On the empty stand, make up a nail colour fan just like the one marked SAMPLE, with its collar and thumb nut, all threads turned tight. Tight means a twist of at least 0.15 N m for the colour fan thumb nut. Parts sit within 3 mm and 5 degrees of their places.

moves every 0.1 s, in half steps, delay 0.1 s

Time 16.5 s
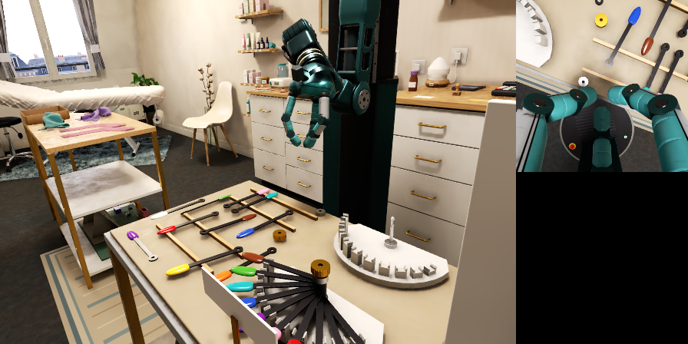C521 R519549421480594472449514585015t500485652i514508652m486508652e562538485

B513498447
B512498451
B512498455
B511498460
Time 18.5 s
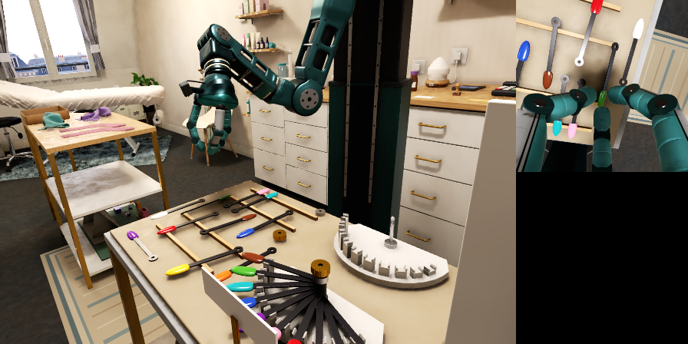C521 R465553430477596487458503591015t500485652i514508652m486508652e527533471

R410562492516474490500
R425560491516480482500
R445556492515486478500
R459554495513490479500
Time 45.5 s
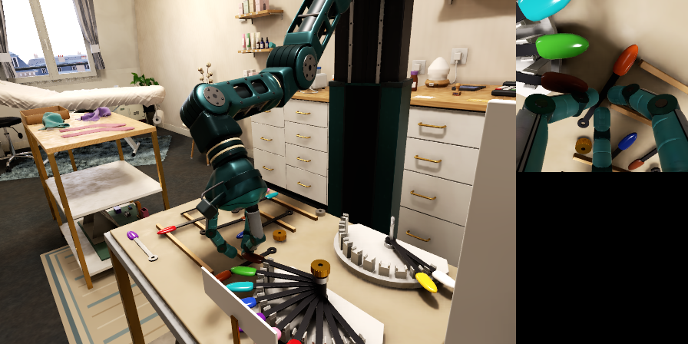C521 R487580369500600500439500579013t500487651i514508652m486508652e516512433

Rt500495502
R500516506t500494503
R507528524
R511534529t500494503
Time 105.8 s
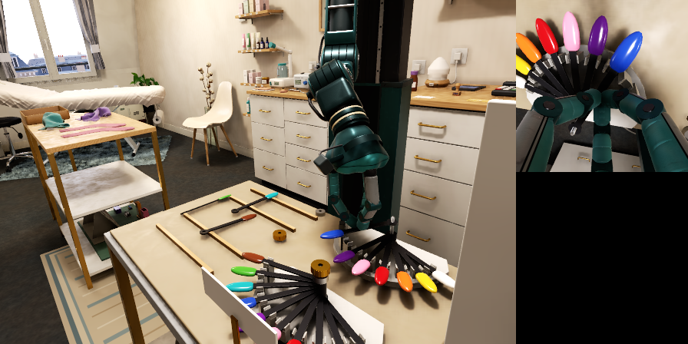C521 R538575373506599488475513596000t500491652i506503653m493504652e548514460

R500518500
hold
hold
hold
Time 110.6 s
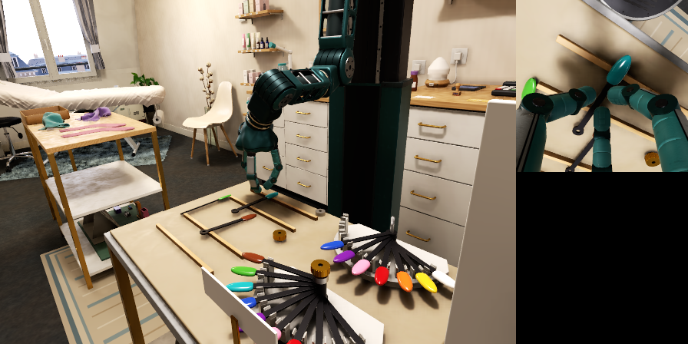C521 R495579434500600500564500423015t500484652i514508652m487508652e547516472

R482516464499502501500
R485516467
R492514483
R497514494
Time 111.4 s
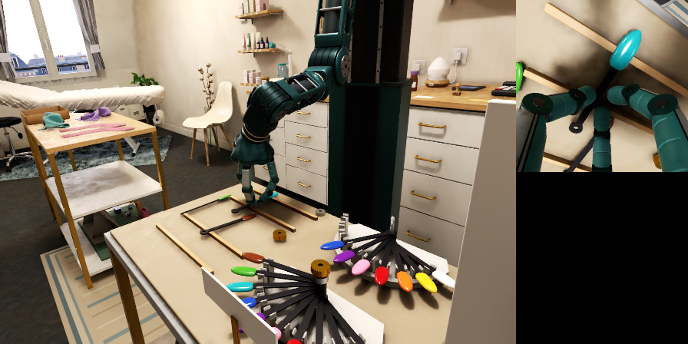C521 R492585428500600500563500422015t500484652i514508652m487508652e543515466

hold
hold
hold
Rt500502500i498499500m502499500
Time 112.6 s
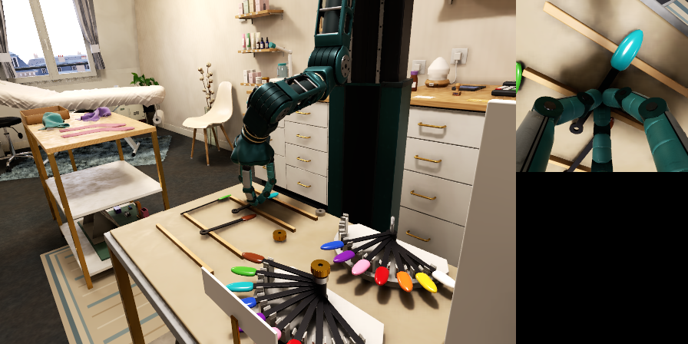C521 R492584428500600500563500422001t500492653i508505653m492504654e543515466

Rt500503498i494497497m506497496
Rt500506496i490494494m510494493
Rt500508495i487493493m512493492
Ri488493493
R501498501
R500494503
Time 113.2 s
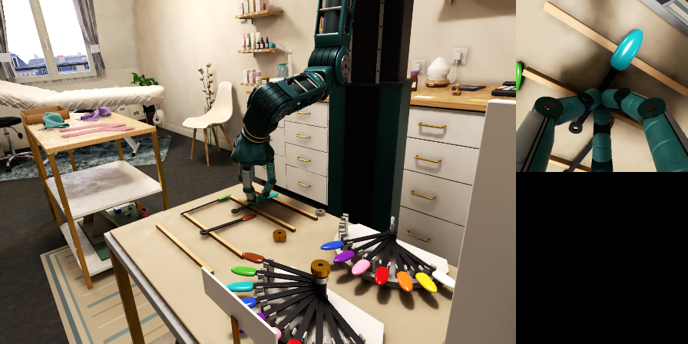C521 R492585428500600500563500422000t500491653i507504652m494504653e543515466

R500484500
R500478500
R500486500
hold
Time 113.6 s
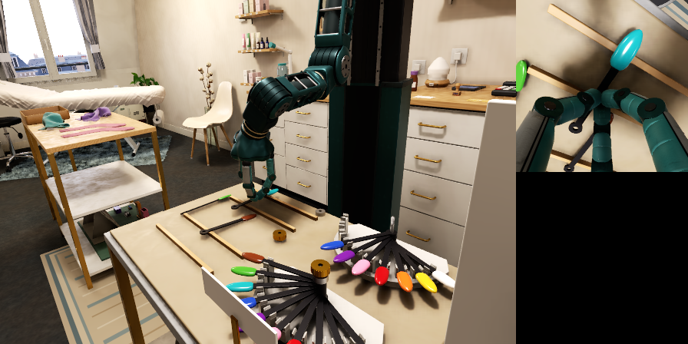C521 R492582428500600500563500422000t500491653i506504652m494504653e544515467

hold
R500482486497514503500
R501464472493530507500
R501462455481546512500
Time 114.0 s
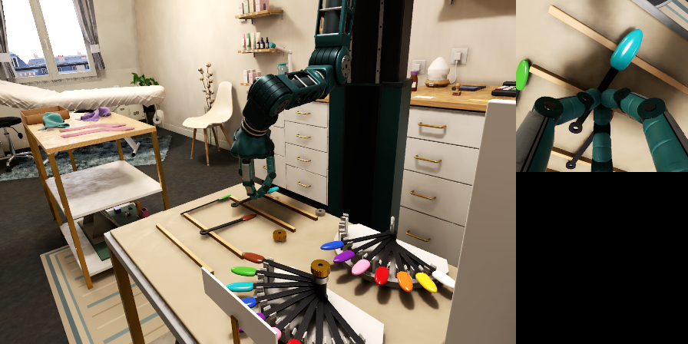C521 R492580427499600499560500420000t500491653i506504652m494504653e543515466

R504470444468560519500
R509474437457568519500
R511476434450570512500
R513478432446570502500
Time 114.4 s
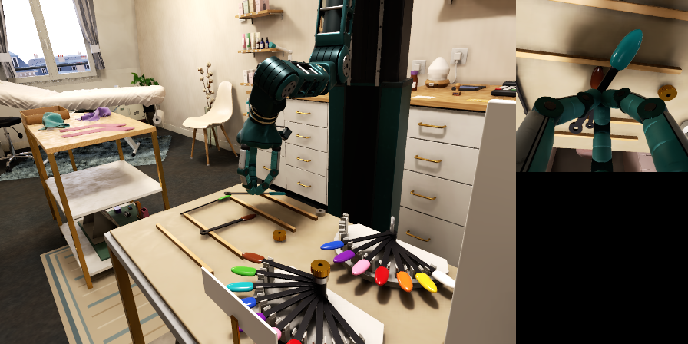C521 R493572415482596481522485404000t500491653i506504652m494504653e544514464

R516482430444570493500
R520484428445570480500
R526484428448568469500
R528484431453566459500
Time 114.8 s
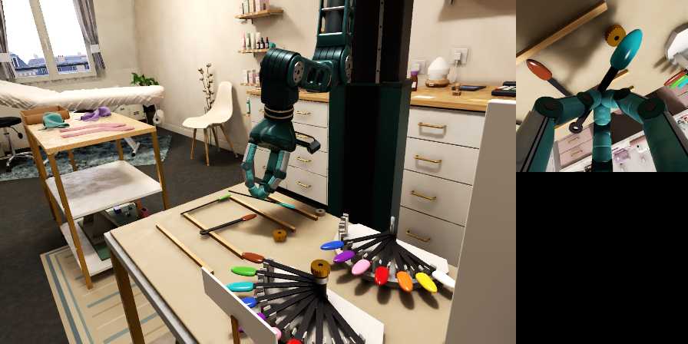C521 R496568399468585457471448420000t500491653i506504652m494504653e544515465

R534486434460566452500
R538488439466566447500
R541488444467564445500
R544488450469564444500
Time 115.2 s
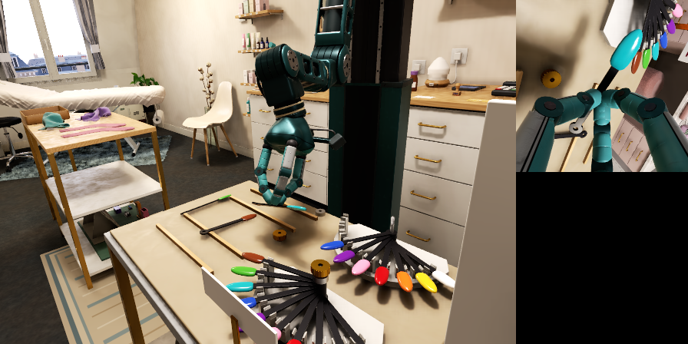C521 R504565384471580448422449464000t500491653i506504652m494504653e543514463

R548490457472566441500
R549492464477566441500
R549492470486566442500
R547494477497568442500
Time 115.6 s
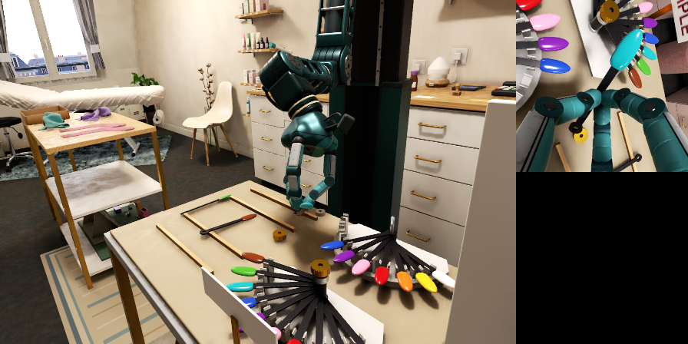C521 R514562374478581445403485517000t500491653i506504652m494504653e545515465

R547496483510570444500
R546498487520568451500
R540498490526564458500
R537500492532562464500
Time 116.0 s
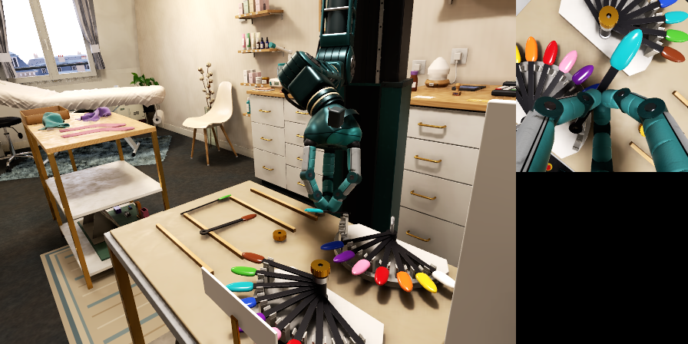C521 R526562370489592463431519569000t500491653i506504652m494504653e547515463

R536504494536562471500
R533508497537560478500
R528510498533556485500
R524518499521544491500
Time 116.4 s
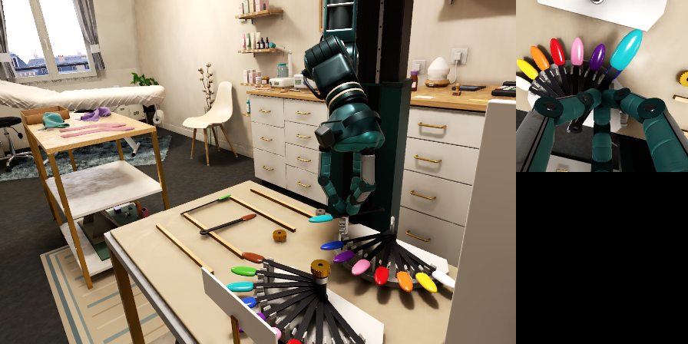C521 R533563370498600492473507596000t500491653i506504652m494504653e548512454

R518522502510532496500
R510514502503516500500
hold
R499500501500500500500
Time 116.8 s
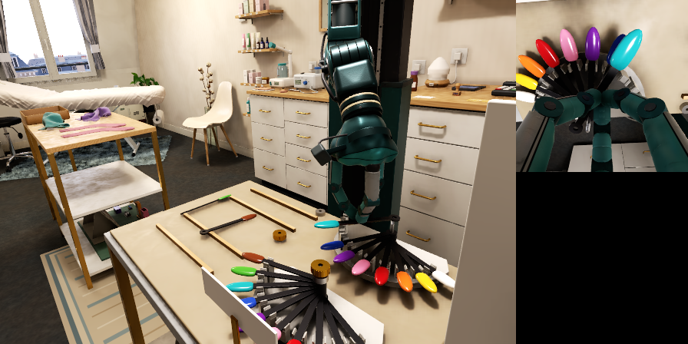C521 R537566370499600500492500600000t500491653i506504652m494504653e549512452

hold
R500500500500502500500
R503500509500504500500
R504500518500508500500
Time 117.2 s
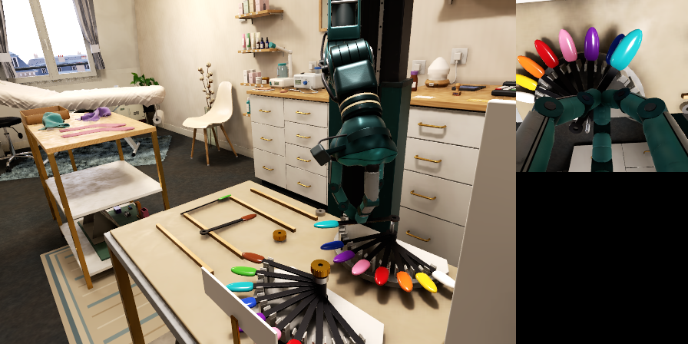C521 R536566370499600500493500600000t500491653i506504652m494504653e549512452

R505500523500510497500
R505500523501510499500
R505500520500508500500
R505502517500508500500
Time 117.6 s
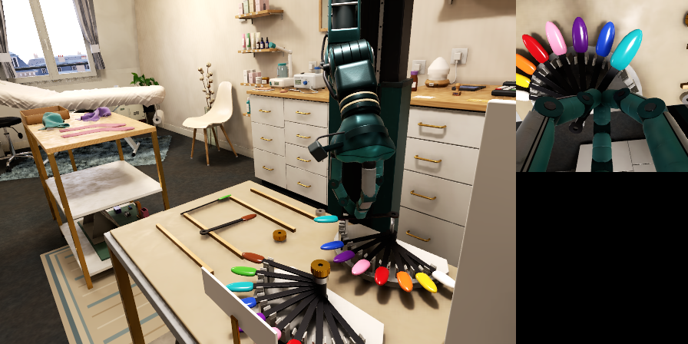C521 R537566374500600500499500600000t500491653i506504652m494504653e550513457

R503506511
R501510504
hold
hold
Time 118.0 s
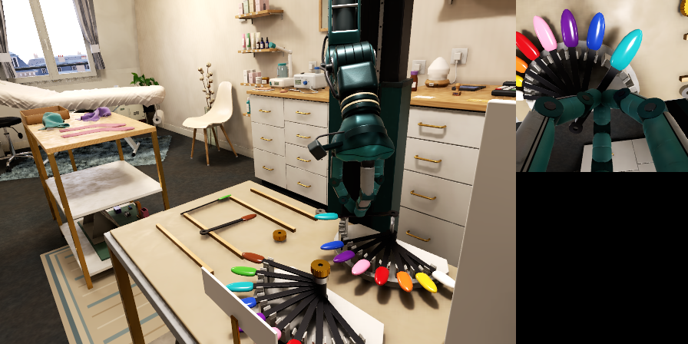C521 R538568377500600500503500600000t500491653i506504652m494504653e551514459

hold
R500502500
R500504500
R499506501
R499506501
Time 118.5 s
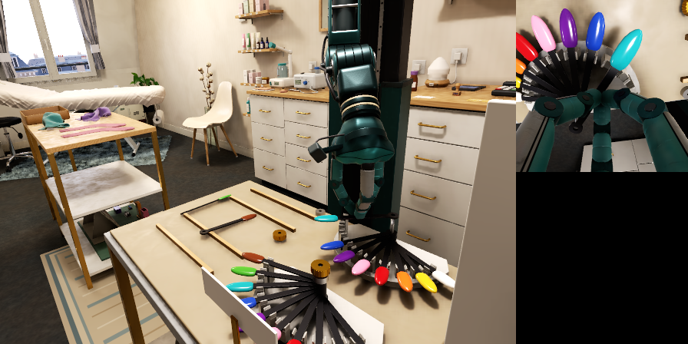C521 R538568377500600500503500600000t500491653i506504652m494504653e551514459

R500506500
R500504500
R500502500
hold
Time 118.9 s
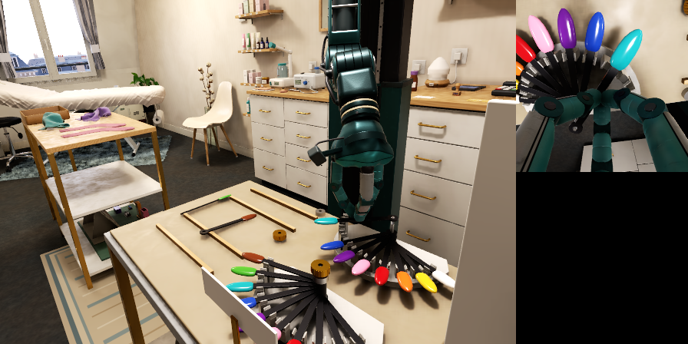C521 R538570377500600500503500600000t500491653i506504652m494504653e551514459

hold
hold
R500520500500500497500
R500538500
R500532500
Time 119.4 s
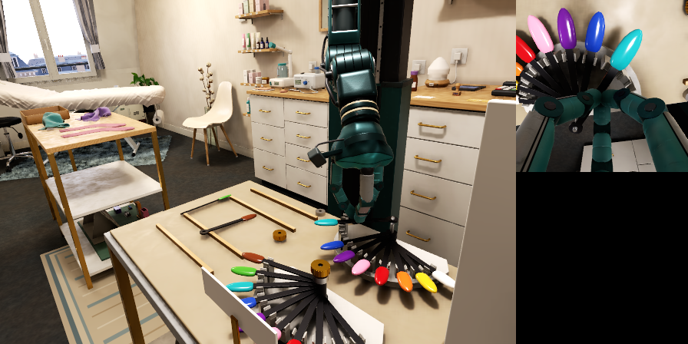C521 R538571377501600500503500600000t500491653i506504652m494504653e550514459

R500516500
hold
R500500500
hold
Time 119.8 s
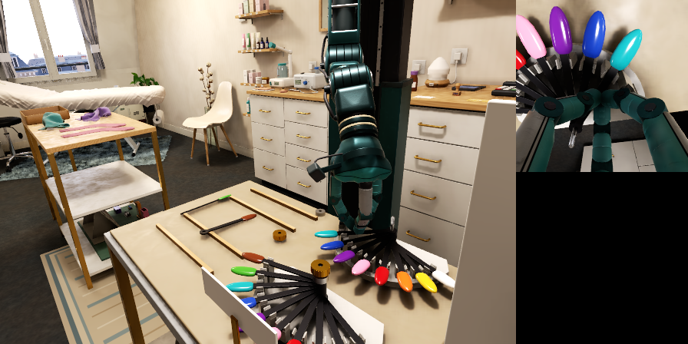C521 R538576377502600500503500600000t500491653i506504652m494504653e550514459

hold
Rt500509495
Rt500506496i492496495m508495494
Rt500500498i500500498m500500498
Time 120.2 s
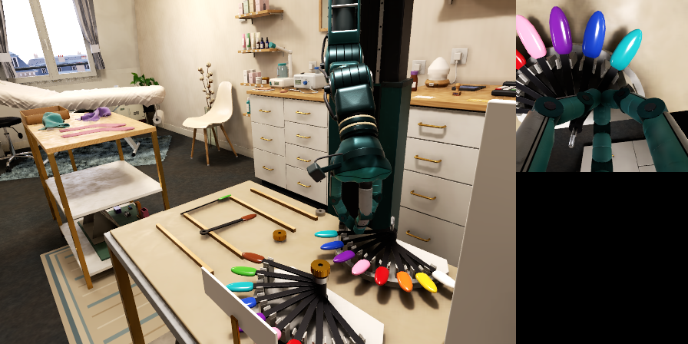C521 R538576377502600500503500600000t500491653i506504652m494504653e550514459

R500498500t500495500i506504500m494504500
Rt500493501i507504501m493504501
Rt500494501m494503501
hold
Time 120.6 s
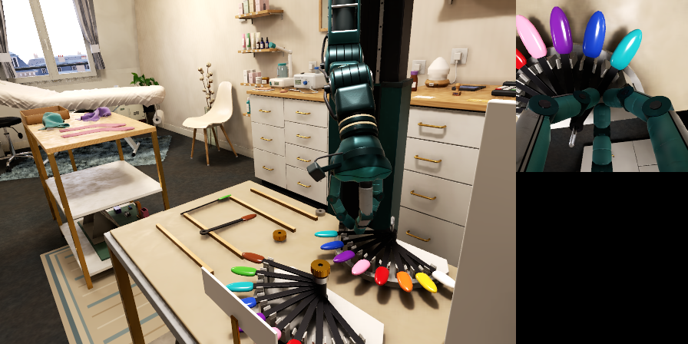C521 R538576377502600500503500600008t500487652i510506652m490506652e550514459

hold
hold
Ri501501500
R499496501i502501500
R491486503499490501500
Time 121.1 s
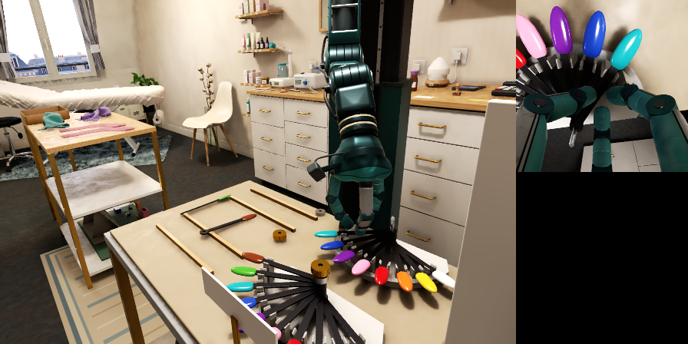C521 R538576377502600500503500600014t500484652i513507652m486508653e550514459

R484476504494478503500i501500500
R474474508486464505500
R463480513479452509500
R456488517474444514500
